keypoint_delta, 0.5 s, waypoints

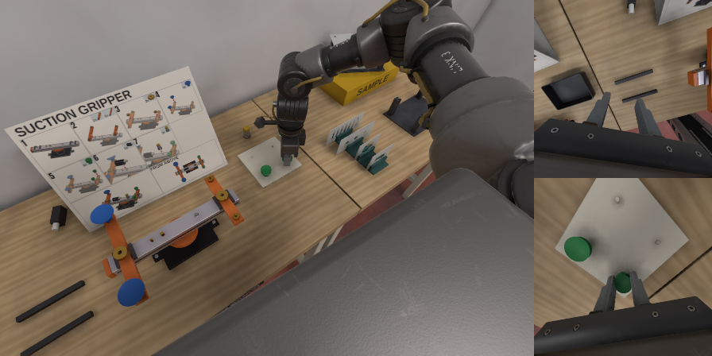R 62 629 499, 0 100 0, 1 0 100, 25. L -535 462 92, 0 100 0, 100 0 4, 43. Base. Head -30 56. Camera 1518, 0 83 56, 100 0 0

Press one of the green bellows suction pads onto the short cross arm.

R500484499500501505500500496 L500500500 B500500500 E501500
